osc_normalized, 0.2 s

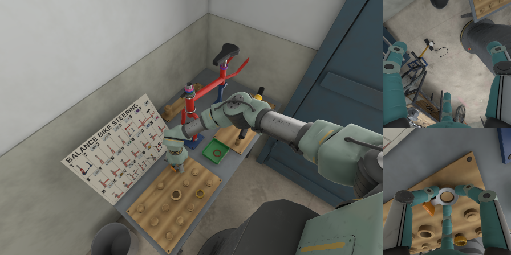R 537 -220 26, 0 0 -100, -90 -44 0, 34, tips 0 -24 146, 22 11 146, -23 13 146. L 408 350 593, 0 0 -100, 0 -100 0, 142, tips 0 82 147, 71 -41 147, -71 -41 147. Base. Camera 246 47 897, 34 -45 -82, -82 -57 -3

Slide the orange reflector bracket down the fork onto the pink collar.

[-0.001, -0.003, 0.021, 0.000, 0.000, 0.000, 0.73, 0.000, 0.014, -0.002, -0.019, -0.012, -0.012, 0.019, -0.010, -0.006, 0.000, 0.000, 0.000, 0.000, 0.000, 0.000, -1.00, 0.000, 0.000, 0.000, 0.000, 0.000, 0.000, 0.000, 0.000, 0.000, 0.000, 0.000, 0.000]
